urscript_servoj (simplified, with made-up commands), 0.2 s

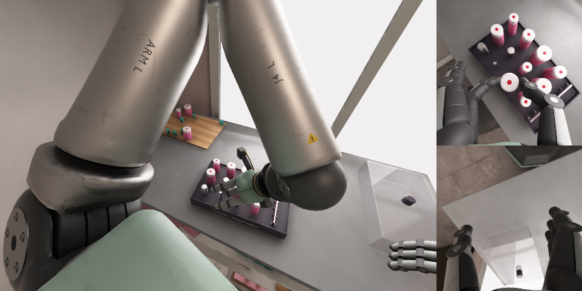R joints 129 48 -124 122 -74 20 69, 453 -254 149, 0 0 -100, 0 100 0, 126, tips 0 -75 145, 23 74 147, 0 74 147, -23 74 147. L joints 137 4 -124 139 -70 19 2, 373 186 147, 20 49 -85, 91 -41 -2, 26, tips 0 23 145, 23 -78 146, 0 -21 146, -23 -83 143. Torso joints 639. Base. Head 40 44. Camera 117 52 590, 55 47 -69, 65 -76 0
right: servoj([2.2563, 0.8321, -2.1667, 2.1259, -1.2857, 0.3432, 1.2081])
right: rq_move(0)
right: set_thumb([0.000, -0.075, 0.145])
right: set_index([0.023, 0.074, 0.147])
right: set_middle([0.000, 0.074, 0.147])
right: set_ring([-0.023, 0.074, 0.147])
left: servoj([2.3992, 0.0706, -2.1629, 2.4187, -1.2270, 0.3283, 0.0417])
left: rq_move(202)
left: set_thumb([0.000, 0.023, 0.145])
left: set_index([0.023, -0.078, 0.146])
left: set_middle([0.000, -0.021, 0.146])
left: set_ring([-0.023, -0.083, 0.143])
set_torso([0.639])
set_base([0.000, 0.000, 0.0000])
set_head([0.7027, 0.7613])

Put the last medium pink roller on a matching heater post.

left: servoj([2.3986, 0.0707, -2.1631, 2.4192, -1.2274, 0.3273, 0.0421])
left: rq_move(233)
left: set_thumb([0.000, 0.013, 0.141])
left: set_index([0.023, -0.079, 0.145])
left: set_middle([0.000, -0.006, 0.141])
left: set_ring([-0.023, -0.082, 0.143])
